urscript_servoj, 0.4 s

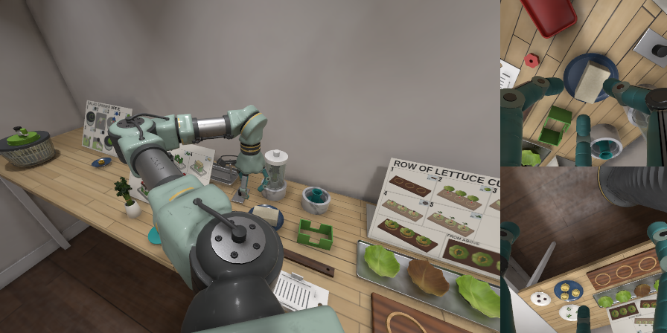R joints -29 134 58 108 -86 116 104, 373 -255 1303, 0 0 -100, 0 100 0, 142, tips 0 -82 147, 71 41 147, -71 41 147. L joints 84 126 -84 118 -121 108 76, 126 597 1050, 0 0 -100, -47 88 0, 50, tips 0 33 146, 29 -17 146, -28 -16 146. Torso joints 442. Base. Head 80 34. Camera 38 89 1496, 14 81 -56, 99 -17 0
servoj([-0.4990, 2.3417, 1.0143, 1.8921, -1.5046, 2.0179, 1.8108]) # right
rq_move(0) # right
set_thumb([0.000, -0.082, 0.147]) # right
set_index([0.071, 0.041, 0.147]) # right
set_middle([-0.071, 0.041, 0.147]) # right
servoj([1.4654, 2.1933, -1.4706, 2.0599, -2.1121, 1.8862, 1.3308]) # left
rq_move(166) # left
set_thumb([0.000, 0.033, 0.146]) # left
set_index([0.029, -0.017, 0.146]) # left
set_middle([-0.028, -0.016, 0.146]) # left
set_torso([0.442])
set_base([0.000, 0.000, 0.0000])
set_head([1.3989, 0.5990])

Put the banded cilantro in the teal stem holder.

servoj([-0.4985, 2.3429, 1.0158, 1.8938, -1.5036, 2.0172, 1.8137]) # right
servoj([1.4648, 2.1929, -1.4719, 2.0566, -2.1117, 1.8860, 1.3288]) # left
rq_move(165) # left
set_base([0.000, 0.001, 0.0174])
set_head([1.3969, 0.5996])
